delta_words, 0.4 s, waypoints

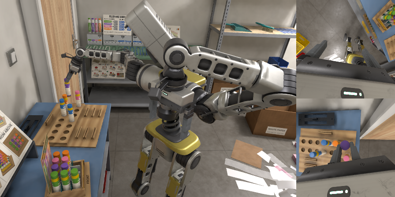R -493 640 1317, -48 86 -15, -30 0 95, 27. L 76 372 508, 0 100 0, -67 0 74, 110. Base. Camera 865, 3 50 87, 100 -6 0

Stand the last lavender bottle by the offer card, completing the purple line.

R right 14 up 62 near 44 ccw 6 close 4 L right 0 B500500500
